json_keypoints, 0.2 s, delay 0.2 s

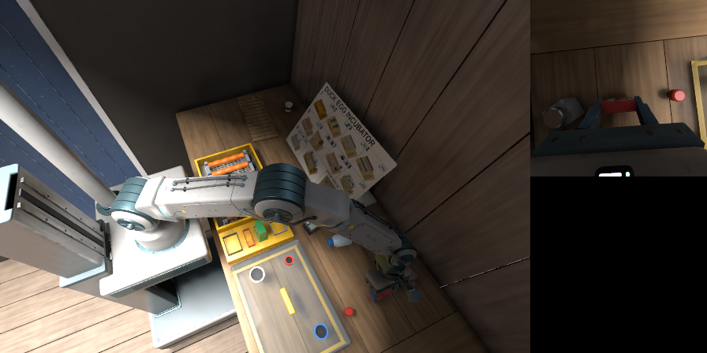R 612 -413 47, -1 -34 -94, -100 2 0, 55. Base. Camera 234 -402 881, 21 51 -83, 92 -38 0
{"arm": {"points": [612.4, -372.3, 160.2, 649.4, -414.0, 47.4, 574.1, -412.6, 47.3]}, "base": [0.0, 0.0, 0.000]}

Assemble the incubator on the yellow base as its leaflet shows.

{"arm": {"points": [599.0, -359.2, 195.5, 630.2, -401.0, 82.5, 564.2, -395.8, 81.7]}}
